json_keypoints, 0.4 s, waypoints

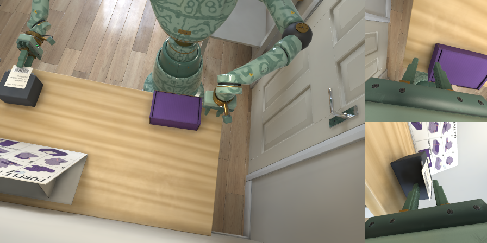R 496 -614 73, 99 4 -9, 9 1 100, 30. L 559 172 140, 1 -1 -100, 7 -100 1, 36. Base. Camera 966 18 948, -39 5 -92, -16 98 13
{"right": {"points": [376.7, -619.5, 84.5, 493.8, -614.6, 48.4, 498.4, -614.2, 98.4]}, "left": {"points": [557.5, 172.8, 260.5, 560.5, 143.6, 140.8, 556.8, 199.6, 140.2]}, "base": [0.0, 0.0, 0.000]}

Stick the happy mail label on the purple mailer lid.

{"right": {"points": [376.3, -619.1, 87.8, 494.8, -614.1, 66.7, 496.6, -614.0, 86.6]}, "left": {"points": [557.2, 172.9, 260.5, 560.4, 143.7, 140.8, 556.7, 199.7, 140.2]}}
